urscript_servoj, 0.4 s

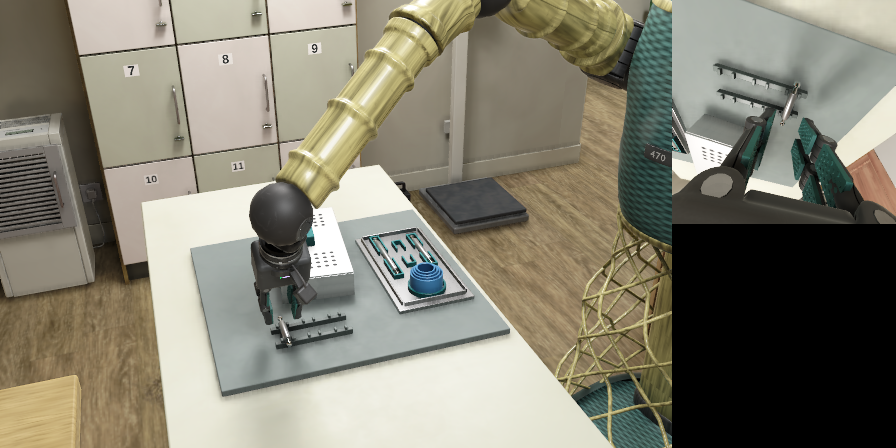R joints 120 -10 6 64 -23 -69 -52, 913 -139 79, -12 -39 -91, 96 -27 -1, 33. Torso joints 624. Base. Camera 1325 762 763, -44 -76 -48, -85 52 -4
servoj([2.0880, -0.1710, 0.0962, 1.1152, -0.3993, -1.1999, -0.9102])
rq_move(180)
set_torso([0.624])
set_base([0.000, 0.000, 0.0000])

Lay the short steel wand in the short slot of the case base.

servoj([2.0828, -0.1712, 0.0944, 1.1200, -0.4008, -1.1878, -0.9070])
set_base([0.000, 0.000, 0.0001])
